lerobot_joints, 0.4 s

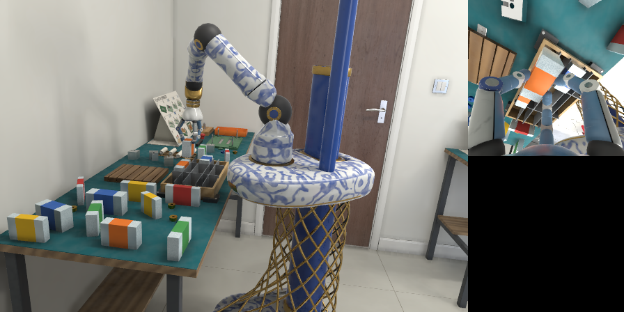R joints 38 44 -49 104 43 52 107, 193 -449 952, 2 -2 -100, -82 57 -3, 38, tips 0 -36 147, 18 13 145, -18 13 145. Torso joints 591. Base. Camera 732 1012 1342, -44 -85 -28, -89 45 5
{"j1.pos": 37.8, "j2.pos": 43.8, "j3.pos": -49.5, "j4.pos": 103.6, "j5.pos": 43.3, "j6.pos": 52.1, "j7.pos": 107.5, "grip.pos": 27, "thumb_x.pos": 0.0, "thumb_y.pos": -36.4, "thumb_z.pos": 146.6, "index_x.pos": 17.6, "index_y.pos": 13.1, "index_z.pos": 144.9, "middle_x.pos": -18.1, "middle_y.pos": 13.1, "middle_z.pos": 144.7, "t1.pos": 590.6, "forward.pos": 0.0, "left.pos": 0.0, "turn_left.pos": 0.0}

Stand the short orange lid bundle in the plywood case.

{"j1.pos": 37.4, "j2.pos": 43.8, "j3.pos": -49.4, "j4.pos": 104.8, "j5.pos": 43.6, "j6.pos": 50.7, "j7.pos": 107.1, "grip.pos": 16, "thumb_x.pos": 0.0, "thumb_y.pos": -26.9, "thumb_z.pos": 144.3, "index_x.pos": 13.2, "index_y.pos": 7.5, "index_z.pos": 142.7, "middle_x.pos": -13.8, "middle_y.pos": 7.5, "middle_z.pos": 142.5, "t1.pos": 590.6, "forward.pos": 0.0, "left.pos": 0.0, "turn_left.pos": 0.0}
